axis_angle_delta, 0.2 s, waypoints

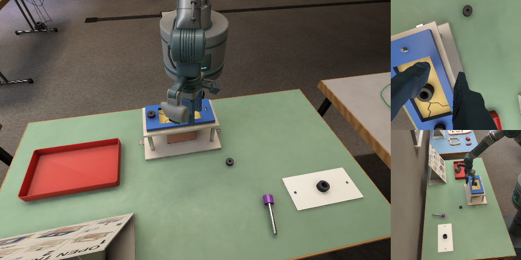R 604 -54 192, 1 1 -100, 89 -45 1, 42. Base. Camera 1069 -74 695, -64 5 -77, 7 100 1

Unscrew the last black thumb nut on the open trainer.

position: -2.3 -5.4 0.0; rotation: 0.00 0.02 -1.00 24.9
base: 0.0 0.0 0.0
